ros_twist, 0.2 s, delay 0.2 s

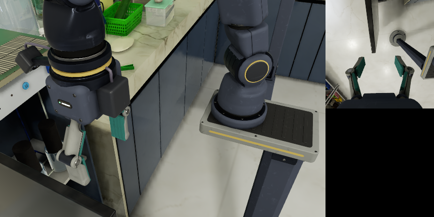R 249 360 1149, 0 1 -100, -9 -100 -1, 77. Camera 66 569 1440, 31 -71 -63, -92 -39 -1

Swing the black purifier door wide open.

twist: {linear: {x: -0.002, y: -0.007, z: 0.006}, angular: {x: 0.00, y: 0.00, z: 0.00}}
gripper: {position: 0.096}
